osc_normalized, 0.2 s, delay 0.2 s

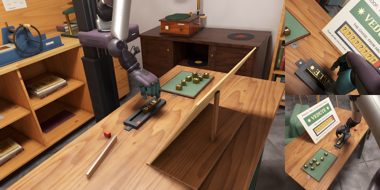R 527 -274 67, 0 0 -100, 97 23 0, 20, tips 15 22 125, 16 72 126, 6 43 74, -10 40 66, -21 39 60. Base. Camera 1025 -912 528, -57 67 -48, 79 61 -9

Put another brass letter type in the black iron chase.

[0.014, 0.254, 0.001, 0.009, 0.006, 0.444, 0.57, 0.000, 0.000, 0.000, 0.000, 0.000, 0.000, 0.000, 0.000, 0.000, 0.000, 0.000, 0.000, 0.000, 0.000, 0.000, 0.000, 0.000, 0.000]
